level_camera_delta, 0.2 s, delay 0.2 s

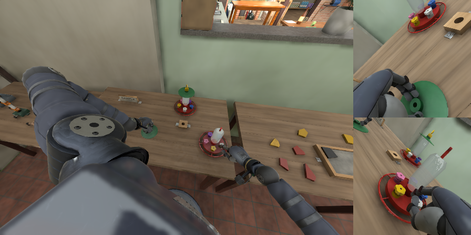R 284 661 240, -9 97 24, -33 -26 91, 0, tips 33 78 94, 29 110 122, 5 40 64, -10 38 58, -22 37 54. L -188 679 428, 0 100 0, -34 0 -94, 27, tips 15 -26 124, 24 -66 125, 6 -68 125, -10 -40 66, -21 -39 60. Base. Head 41 52. Camera 1505, 0 79 62, 100 0 0

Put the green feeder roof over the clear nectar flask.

R500500499t500500500i500499500m500500500r500500500l501500501 L500503500500500500490t500496500i500506500m500507500r499500500l500500500 B500500500 E499500
